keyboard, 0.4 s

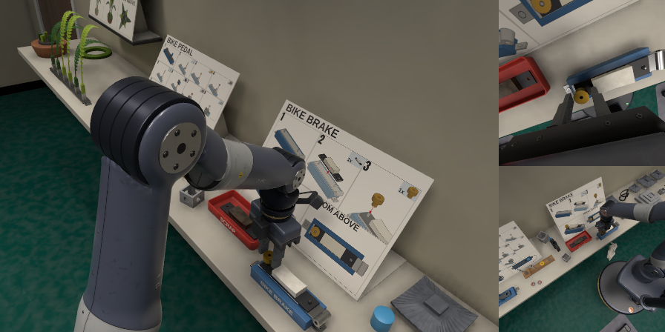R 85 632 572, 0 100 -1, 55 0 -83, 36. Base. Camera 702, 4 57 82, 100 -6 0

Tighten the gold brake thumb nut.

> q1
